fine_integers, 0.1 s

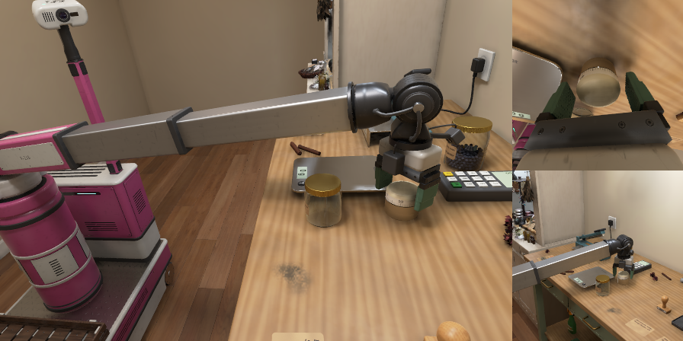R 171 1193 51, 0 -1 -100, 81 59 -1, 82. Camera 714 1026 406, -86 -19 -48, -15 98 -11
17076,119349,5111,14229,28000,-110,8232

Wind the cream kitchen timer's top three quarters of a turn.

17000,119300,6603,14259,28057,-47,8232
